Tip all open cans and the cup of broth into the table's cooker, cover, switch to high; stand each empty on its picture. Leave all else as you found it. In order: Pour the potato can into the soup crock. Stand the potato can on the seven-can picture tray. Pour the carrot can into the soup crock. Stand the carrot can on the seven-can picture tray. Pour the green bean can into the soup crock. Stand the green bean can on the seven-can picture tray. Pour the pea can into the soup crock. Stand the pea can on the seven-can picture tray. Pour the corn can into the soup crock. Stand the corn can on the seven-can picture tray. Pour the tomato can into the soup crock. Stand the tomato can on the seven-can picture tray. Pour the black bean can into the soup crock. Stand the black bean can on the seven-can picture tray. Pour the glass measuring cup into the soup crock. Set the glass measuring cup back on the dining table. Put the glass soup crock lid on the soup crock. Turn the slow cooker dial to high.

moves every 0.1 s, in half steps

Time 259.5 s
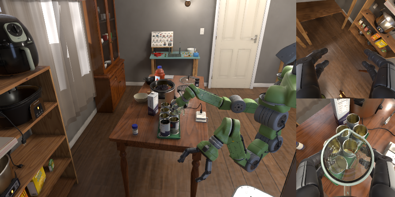C525 R546674585469576557588500547070t518460646i518545647m482546647r482460647e639649547 L541663419432570478440465572090t518554646i518447647m482446647r482554646e621682454

Ri502475497m502474497r502524496 B502504498
Ri502475497m502474497r502524496 B503508496
Ri502475497m502474497r502524496 B504514493
Ri502474497m502474497r502524496 B505520491
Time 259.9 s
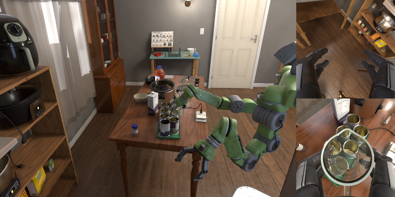C525 R545674586470577557589500547070t518460646i518545647m482546647r482460647e637649546 L537663420432570478441465573090t518554646i518447647m482446647r482554646e618682453

Ri502475497m502474497r502524496 B507525489
Ri502475497m502474497r502524496 B508529488
Ri502475497m502474497r502524496 B509533485
Ri502475497m502474497r502524496 B510537483
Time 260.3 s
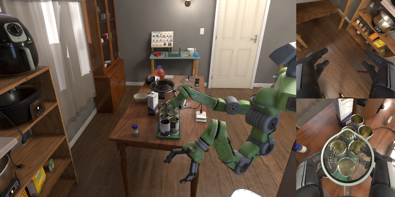C525 R537674584472576558590500543070t518460646i518545647m482546647r482460647e629649541 L523663418431570481444465575090t518554646i518447647m482446647r482554646e607682449

Ri502475497m502474497r502524496 B512541481
Ri502475497m502474497r502524496 B513545480
Ri502475497m502474497r502524496 B514549478
Ri502475497m502474497r502524496 B515552476
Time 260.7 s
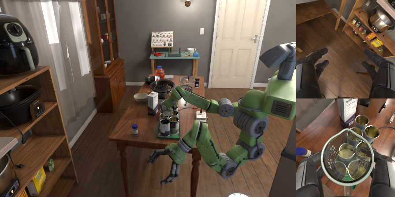C525 R526674582476576560593500537070t518460646i518545647m482546647r482460647e616649535 L502663417430570485448465578090t518554646i518447647m482446647r482554646e589682443

Ri502475497m502474497r502524496 B516555475
Ri502475497m502474497r502524496 B517558474
Ri502475497m502474497r502524496 B518560473
Ri502475497m502474497r502524496 B519562472
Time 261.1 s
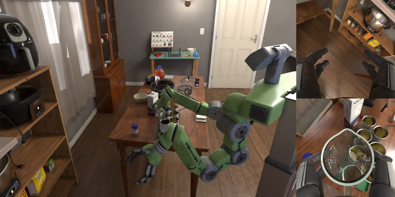C525 R514674581480576561595500531070t518460646i518545647m482546647r482460647e599649527 L479663418430570490454465581090t518554646i518447647m482446647r482554646e565682438

Ri502475497m502474497r502524496 B519564471
Ri502475497m502474497r502524496 B519565470
Ri502475497m502474497r502524496 B519565470
Ri502475497m502474497r502524496 B520566470
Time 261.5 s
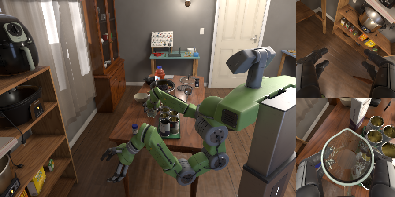C525 R497674581486576563598500522070t518460646i518545647m482546647r482460647e579649520 L447663422429570497462465586090t518554646i518447647m482446647r482554646e537682434

Ri502475497m502474497r502524496 B520566470
Ri502475497m502474497r502524496 B520566470
Ri502475497m502474497r502524496 B519566470
Ri502475497m502474497r502524496 B519565471
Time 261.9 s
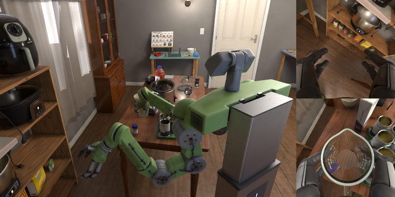C525 R481674583491577564599500514070t518460646i518545647m482546647r482460647e557649515 L417663429429570503469465589090t518554646i518447647m482446647r482554646e509682433

Ri502475497m502474497r502524496 B518563472
Ri502475497m502474497r502524496 B518562472
Rt499515498i502475497m502474497r502524496 B518560473
Ri502475497m502474497r502524496 B517558474
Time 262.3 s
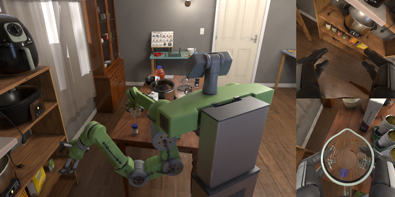C525 R467674585496576564600500506070t518460646i518545647m482546647r482460647e537649511 L391663436429570508476465591090t518554646i518447647m482446647r482554646e482682434

Ri502474496m502474496r502524496 B516554475
Ri502475496m502474496r502524496 B515551476
Ri502475497m502474497r502524496 B514548478
Ri502475497m502474497r502524496 B512544480
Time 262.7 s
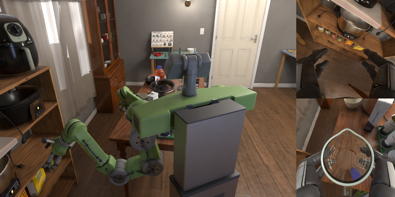C525 R455674588501576564600500499070t518460646i518545647m482546647r482460647e520649510 L370663445430570513482465592090t518554646i518447647m482446647r482554646e460682436

Ri502475497m502474497r502524496 B511540482
Ri502475497m502474497r502524496 B510536484
Ri502475497m502474497r502524496 B509532486
Ri502475497m502474497r502524496 B508527488
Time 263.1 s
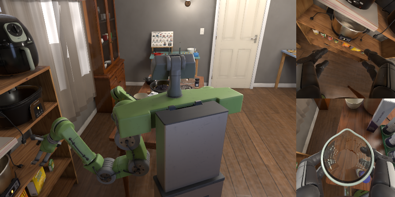C525 R448674590503576564600500495070t518460646i518545647m482546647r482460647e508649509 L357663450431570516486465593090t518554646i518447647m482446647r482554646e444682438

Ri502475497m502474497r502524496 B507523490
Ri502475497m502474497r502524496 B505518492
Ri502475497m502474497r502524496 B503513494
Ri502475497m502474497r502524496 B502508496
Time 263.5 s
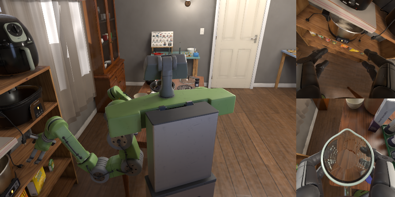C525 R443674592505576564600500492070t518460646i518545647m482546647r482460647e502649509 L349663454431570518488465593090t518554646i518447647m482446647r482554646e436682440

Ri502475497m502474497r502524496
Ri502475497m502474497r502524496
Ri502475497m502474497r502524496
Ri502475497m502474497r502524496
